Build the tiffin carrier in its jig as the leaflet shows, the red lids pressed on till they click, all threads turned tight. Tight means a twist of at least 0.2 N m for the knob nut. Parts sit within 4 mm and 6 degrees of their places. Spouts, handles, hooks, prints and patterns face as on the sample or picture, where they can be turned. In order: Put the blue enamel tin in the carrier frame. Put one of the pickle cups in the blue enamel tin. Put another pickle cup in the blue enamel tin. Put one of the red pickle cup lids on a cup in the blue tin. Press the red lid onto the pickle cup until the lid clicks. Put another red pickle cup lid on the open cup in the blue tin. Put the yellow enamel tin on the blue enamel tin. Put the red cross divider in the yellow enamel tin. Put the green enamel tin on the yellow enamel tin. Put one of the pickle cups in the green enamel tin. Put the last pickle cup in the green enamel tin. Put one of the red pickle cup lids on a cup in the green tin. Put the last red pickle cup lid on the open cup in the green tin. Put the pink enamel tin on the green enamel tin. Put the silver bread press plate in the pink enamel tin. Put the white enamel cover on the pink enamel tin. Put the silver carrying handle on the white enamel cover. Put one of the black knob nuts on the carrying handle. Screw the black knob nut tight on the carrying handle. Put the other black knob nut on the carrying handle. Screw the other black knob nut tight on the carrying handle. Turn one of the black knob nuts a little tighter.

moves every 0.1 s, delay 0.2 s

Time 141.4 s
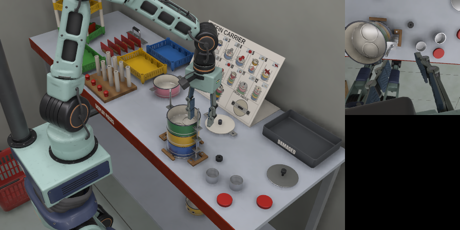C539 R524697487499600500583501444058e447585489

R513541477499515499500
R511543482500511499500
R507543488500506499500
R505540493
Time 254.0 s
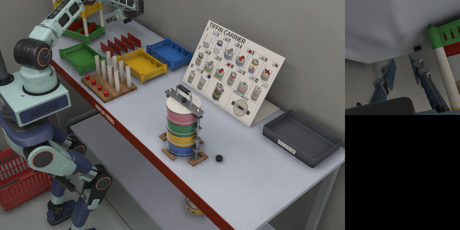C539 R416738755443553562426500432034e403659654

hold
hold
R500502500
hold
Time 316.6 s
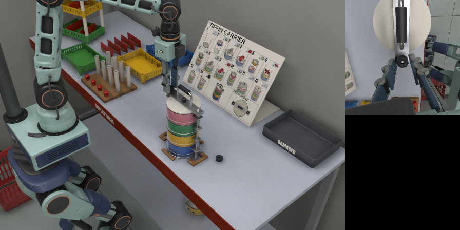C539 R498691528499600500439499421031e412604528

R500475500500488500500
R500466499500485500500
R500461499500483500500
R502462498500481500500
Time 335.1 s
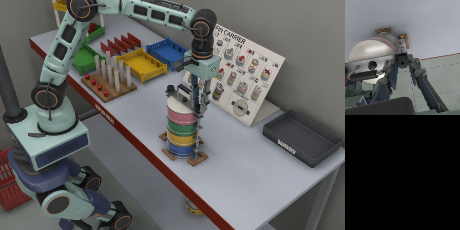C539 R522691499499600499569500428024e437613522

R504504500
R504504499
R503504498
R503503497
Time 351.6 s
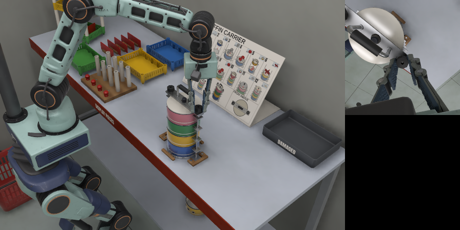C539 R521692498500600500600500495025e435612518

R500500499501555500500
R501500499500556500500
R501500499500556501500
R501500499501556500500
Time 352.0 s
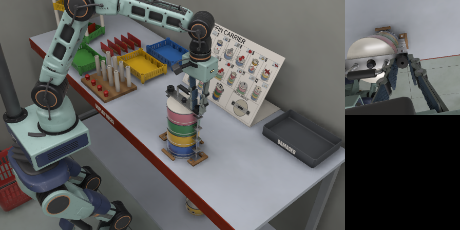C539 R521692498500600500564500423025e436612521

R501500499501555500500
R501500499501556500500
R501500498501556500500
R501500498500556499500
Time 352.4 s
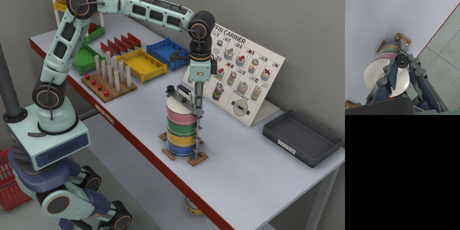C539 R521692498499600499486499401025e437613524

R501500498500556499500
R501500498500557500500e504503512
R501500498500555500500
R501500498500556500500
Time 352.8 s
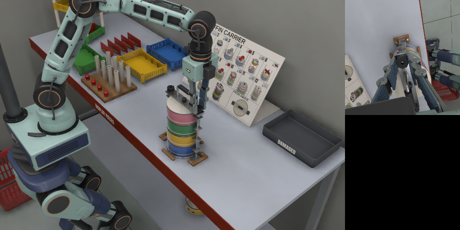C539 R521692498499600500417499445025e438614528

R500500498500556500500
R500500498500556500500
R500500498500555500500
R500500498500556501500
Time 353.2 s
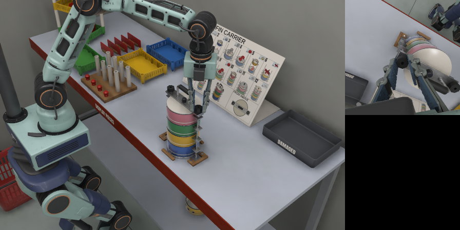C539 R521692498500600500403500525025e440615532

R500500498500556501500
R500500498500556501500
R499500498500554501500
R499500499500538500500
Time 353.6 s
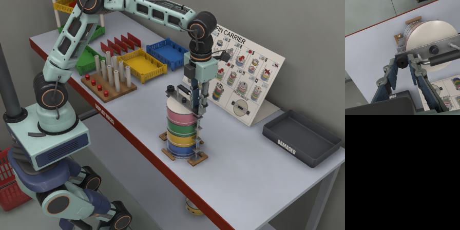C539 R521692498500600500453500588025e441617537

R499500499500516500500
hold
hold
R499500499501500500510
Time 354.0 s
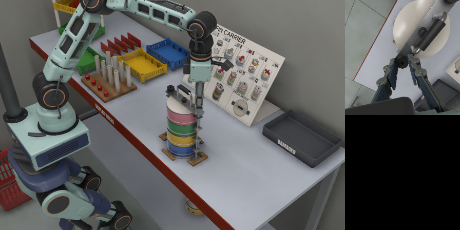C539 R521692498500600499505501600025e443618540

R499500499501500500506
hold
R501501500500499500500
R501501500500491500500
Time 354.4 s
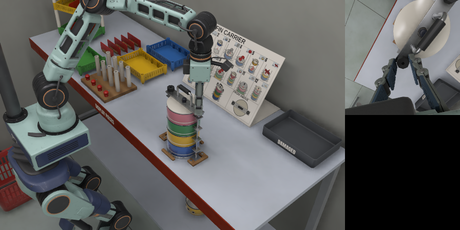C539 R521691498500600500506500600031e443618540

R500500500500472500500
R499499500500455500500
R500499500499448500500
R500500500499448500500
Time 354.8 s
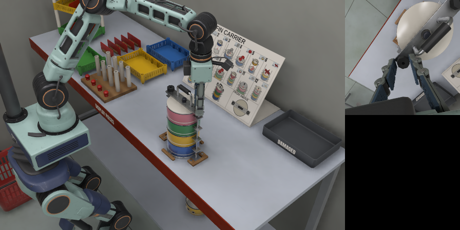C539 R521692498500600500487500599031e443618539

R500500500500448500500
R500500500500448499500
R500500500500447499500
R500500500500447500500
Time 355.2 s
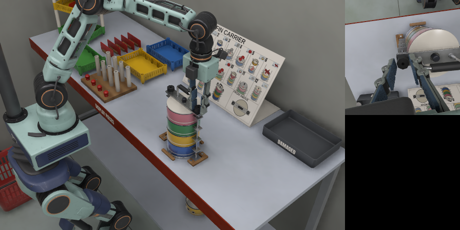C539 R521692498499600500421500561031e441616534

R500500500500448500500
R500500500500447500500
R500499500500448500500
R500499500500448500500
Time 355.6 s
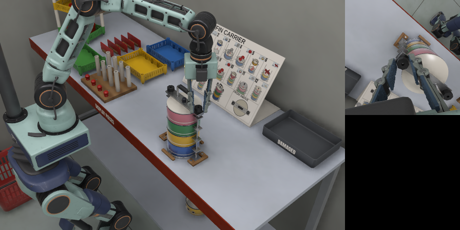C539 R521692498500600500401500487031e439614530

R500500500499449499500
R500500500500447499500
R500500500500448500500
R500500500500447500500
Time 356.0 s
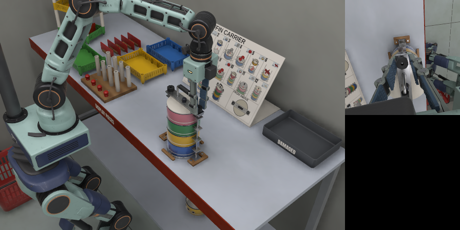C539 R521692498500600500439500421031e437613526

R500500500499448500500
R500500500499447500500
R500500500500447500500
R500500500500448500500
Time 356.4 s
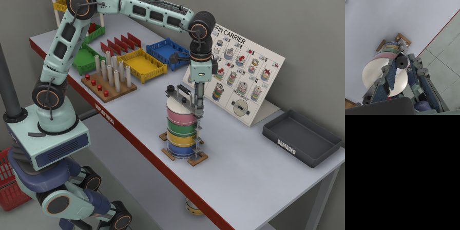C539 R521692498500600500512500401031e437613523

R499500500500449500500
R500500500500448500500
R500500500500447500500
R500500500499448500500
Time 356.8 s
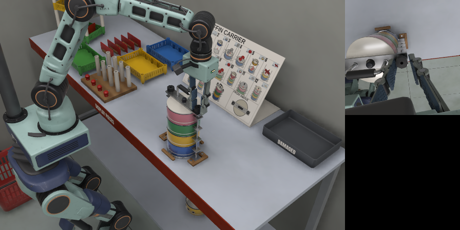C539 R521692498500600500579500438031e436612520

R500500500500448499500
R500500499500448500500
R500500499500448500500
R500500501500457500500
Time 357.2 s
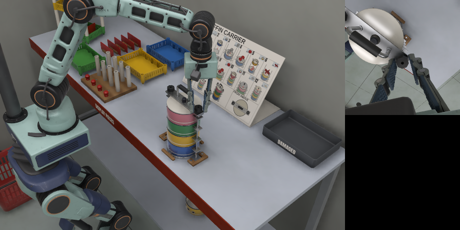C539 R521692498500600500597500523031e435612517

R500500500500476500500
R500500500
hold
hold
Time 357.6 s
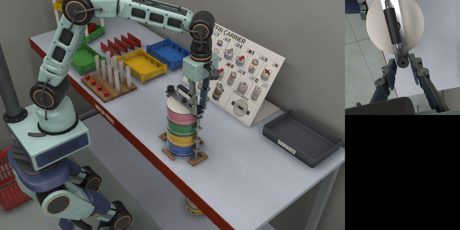C539 R521692498499600500575501567031e435612515

R500500500500500499469
R500500500
hold
hold
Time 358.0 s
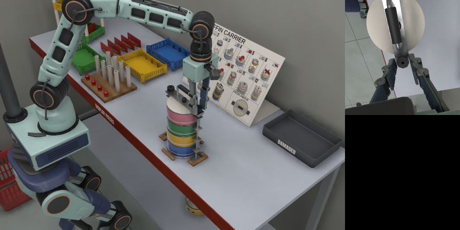C539 R521692498500600500574500567027e435612515

hold
hold
R499499500500509501500
R499500500500529501500
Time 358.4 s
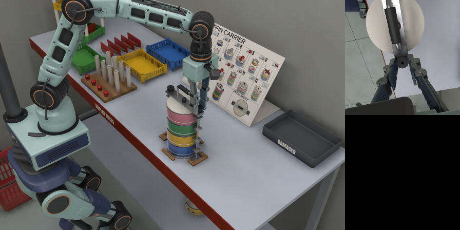C539 R521692498500600500574500567025e435612515

R499500500500545501500
R499499500500551501500
R499499500500552501500
R500499500501553501500
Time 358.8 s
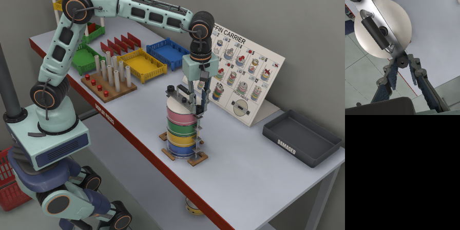C539 R521692498500600500597500526025e435612517

R500499500501552500500
R500499500501552500500
R501499500501552501500
R501499500501552501500
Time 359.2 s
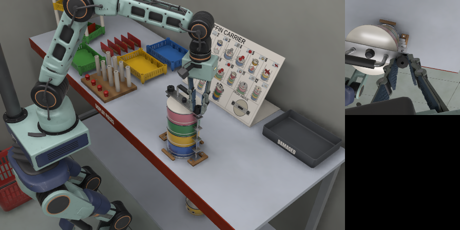C539 R521692498500600500587500450025e435612520

R501499499501552500500
R501499499501553500500
R501499499501552500500
R501499499501553500500
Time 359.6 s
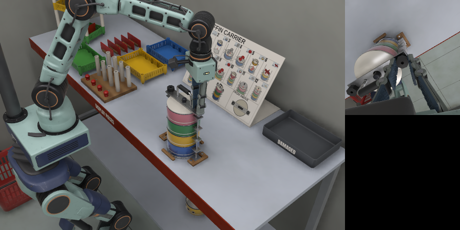C539 R521692498500600499526499404025e436613522

R501499499500553499500
R501499498500552499500e503502510
R501499498501553500500
R501499498500552500500
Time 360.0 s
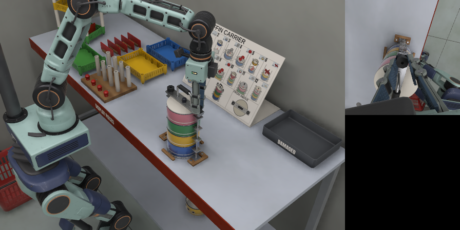C539 R521692498499600499450499413025e437613525

R501499498500552499500
R501499498500553500500
R500499498500553500500
R500500497500553500500
